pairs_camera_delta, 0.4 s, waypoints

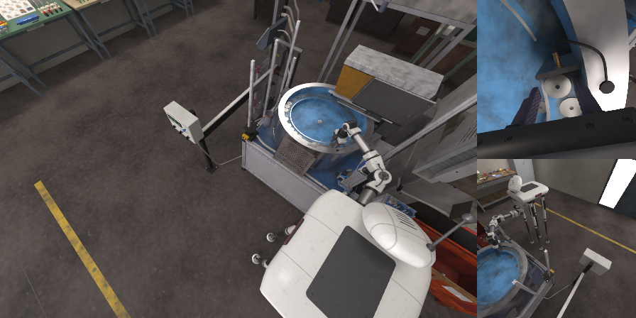R 730 -115 1327, 2 45 89, 4 89 -45, 54. Base. Camera 1235, -1 -47 -88

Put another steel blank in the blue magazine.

position x=-1 y=+3 z=+7 rotation rx=-0.2 ry=-0.1 rz=+0.1 | base forward=+0 left=+0 turn_left=+0.0
